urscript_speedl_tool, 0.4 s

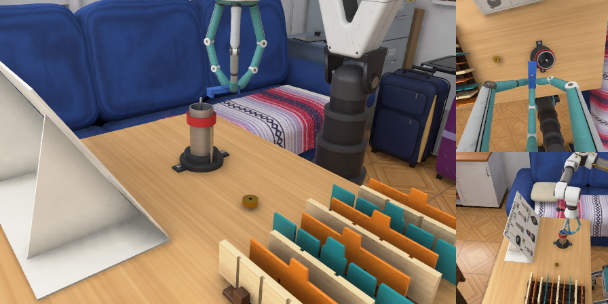R 16 220 736, -1 100 -2, 3 2 100, 16, tips 0 -14 199, 13 8 199, -12 7 199. Camera 391, 1 44 90, 100 -2 0

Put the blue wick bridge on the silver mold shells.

speedl(in_tool([0.065, 0.034, 0.050, 0.00, -0.01, -0.28]), a=5)
rq_move(253)
set_thumb([0.000, 0.000, 0.000])
set_index([0.000, 0.000, 0.000])
set_middle([0.000, 0.000, 0.000])
